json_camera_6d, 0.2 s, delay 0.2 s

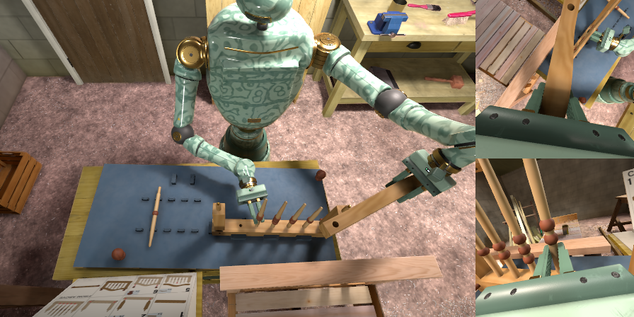R 76 220 931, 25 87 -43, -97 20 -16, 14. L 443 93 721, -42 60 68, -43 -79 44, 37. Base. Camera 1064, 4 -50 -86
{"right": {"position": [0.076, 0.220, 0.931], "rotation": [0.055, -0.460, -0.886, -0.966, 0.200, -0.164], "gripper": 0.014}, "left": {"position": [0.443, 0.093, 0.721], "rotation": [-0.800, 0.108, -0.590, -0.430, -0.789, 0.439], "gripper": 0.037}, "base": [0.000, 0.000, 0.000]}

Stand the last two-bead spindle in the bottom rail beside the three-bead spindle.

{"right": {"position": [0.074, 0.234, 0.955], "rotation": [0.056, -0.457, -0.888, -0.966, 0.199, -0.164], "gripper": 0.000}, "left": {"position": [0.443, 0.092, 0.721], "rotation": [-0.800, 0.108, -0.591, -0.430, -0.789, 0.438], "gripper": 0.000}, "base": [0.000, 0.000, 0.000]}
